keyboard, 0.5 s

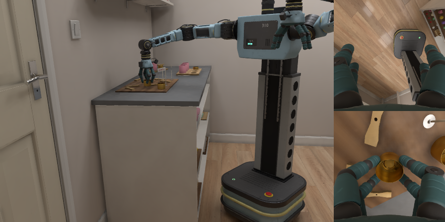R -135 298 1781, 0 100 0, 65 0 -76, 30, tips 19 -22 131, 19 23 131, -19 23 131, -19 -23 131. L 494 76 1171, 0 100 0, -65 0 76, 112, tips 19 66 131, 19 -66 131, -19 -66 131, -19 66 131. Base. Camera 1171, -1 27 96, 100 4 0

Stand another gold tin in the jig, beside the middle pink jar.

R> d4 r75 w24 x15
